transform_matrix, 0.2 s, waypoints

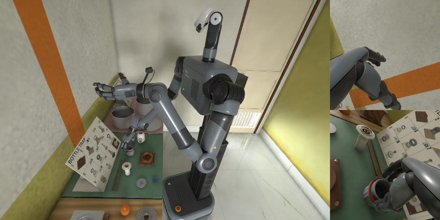R 485 -168 65, 0 1 -100, 86 50 0, 59, tips 16 9 124, 27 85 125, 6 84 125, -13 42 56. L 536 15 679, 51 -85 14, -85 -48 22, 96, tips 17 13 122, 29 -106 123, 6 -107 125, -18 -107 121. Base. Camera 501 663 930, -28 -79 -54, -95 30 4
right matrix: -0.503 0.864 0.001 0.485 0.864 0.503 0.006 -0.168 0.005 0.003 -1.000 0.065; gripper: 0.059; thumb: 0.016 0.009 0.124; index: 0.027 0.085 0.125; middle: 0.006 0.084 0.125; ring: -0.013 0.042 0.056
left matrix: 0.118 -0.851 0.512 0.536 0.231 -0.478 -0.847 0.015 0.966 0.218 0.140 0.679; gripper: 0.096; thumb: 0.017 0.013 0.122; index: 0.029 -0.106 0.123; middle: 0.006 -0.107 0.125; ring: -0.018 -0.107 0.121
base: 0.000 0.000 0.000

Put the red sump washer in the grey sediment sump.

right matrix: -0.503 0.864 0.000 0.485 0.864 0.503 0.006 -0.168 0.005 0.003 -1.000 0.063; gripper: 0.069; thumb: 0.016 0.002 0.124; index: 0.028 0.091 0.125; middle: 0.006 0.091 0.125; ring: -0.013 0.041 0.060
